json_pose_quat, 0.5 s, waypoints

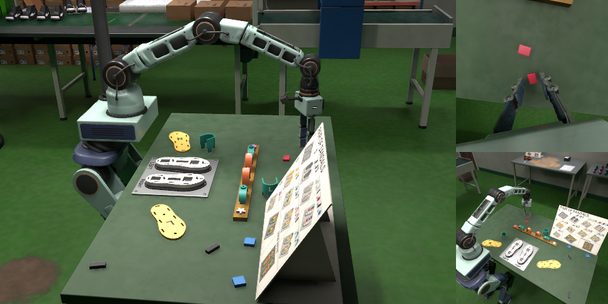R 680 -51 869, -1 0 -100, -41 91 0, 38. Base. Camera 642 -1670 1616, -13 89 -43, 99 13 -3
{"arm": {"position": [0.680, -0.051, 0.869], "rotation": [0.006, 0.209, -0.978, 0.001], "gripper": 0.038}, "base": [0.000, 0.000, 0.000]}

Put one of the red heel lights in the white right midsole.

{"arm": {"position": [0.684, -0.049, 0.865], "rotation": [0.001, 0.209, -0.978, 0.002]}}
